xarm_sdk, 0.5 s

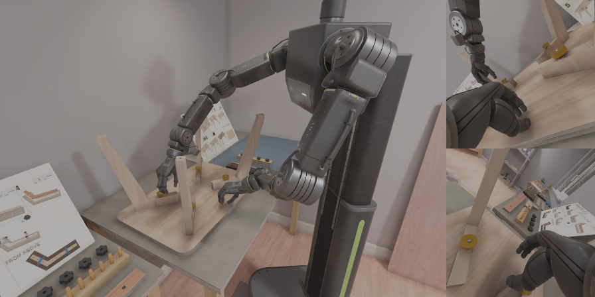R 548 -63 114, -1 0 -100, 61 79 -1, 40, tips 12 13 105, 20 66 105, 5 66 105, -9 34 55, -18 33 49. L 334 -78 33, 32 -11 -94, -90 28 -34, 12, tips 13 -28 104, 17 -52 106, 3 -52 105, -11 -52 102, -23 -54 92. Base. Camera 394 726 605, -6 -92 -39, -100 7 -1
right.set_servo_cartesian([547.5, -63.3, 113.8, -179.7, -0.5, 142.6])
right.set_gripper_position(421)
right.move_thumb(12.2, 13.2, 104.8)
right.move_index(19.7, 65.6, 105.0)
right.move_middle(5.4, 65.8, 105.3)
right.move_ring(-8.5, 34.0, 55.3)
right.move_little(-18.5, 33.1, 49.2)
left.set_servo_cartesian([333.8, -77.6, 33.4, -160.0, -0.3, -107.3])
left.set_gripper_position(123)
left.move_thumb(13.0, -27.7, 103.6)
left.move_index(17.4, -52.3, 105.5)
left.move_middle(3.0, -51.7, 105.1)
left.move_ring(-10.8, -52.4, 102.5)
left.move_little(-22.8, -54.0, 92.0)
base.move(0.0, 0.0, 0.0)

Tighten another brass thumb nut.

right.set_servo_cartesian([596.8, -98.2, 89.0, -180.0, -0.1, 134.0])
right.move_thumb(12.1, 13.2, 104.8)
right.move_index(19.7, 65.4, 105.0)
right.move_middle(5.4, 65.9, 105.3)
right.move_ring(-8.5, 33.6, 55.0)
right.move_little(-17.4, 33.1, 49.9)
left.set_servo_cartesian([334.4, -75.0, 24.0, -160.1, 0.2, -107.2])
left.set_gripper_position(360)
left.move_thumb(13.3, -5.5, 106.1)
left.move_index(17.4, -51.9, 105.8)
left.move_middle(3.1, -51.9, 105.9)
left.move_little(-22.8, -53.9, 92.0)
